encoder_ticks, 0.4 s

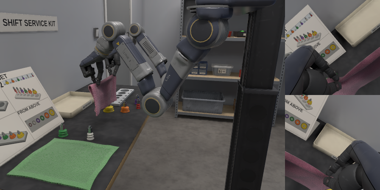R joints -38 41 38 107 -14 -101 -7, 517 -107 227, 0 18 -98, 100 3 1, 0, tips 15 31 124, 17 46 124, 6 45 63, -10 43 56, -22 41 51. L joints -20 37 7 105 -4 -104 5, 516 82 227, -1 -8 -100, -99 12 0, 0, tips 15 -31 125, 18 -46 124, 6 -45 63, -10 -43 56, -22 -42 51. Torso joints 620. Base. Camera 95 936 448, 23 -93 -28, -97 -25 1
1616,2512,2483,3266,1893,895,1966,0,15,31,124,17,46,124,6,45,63,-10,43,56,-22,41,51,1823,2466,2126,3239,2003,866,2107,0,15,-31,125,18,-46,124,6,-45,63,-10,-43,56,-22,-42,51,620,0,0,2048

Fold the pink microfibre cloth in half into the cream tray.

1616,2512,2484,3266,1893,896,1966,0,20,69,107,25,14,102,6,45,63,-10,43,56,-21,41,51,1823,2466,2126,3239,2003,867,2107,0,19,-72,106,25,-14,102,6,-45,63,-10,-43,56,-21,-42,51,620,0,0,2048
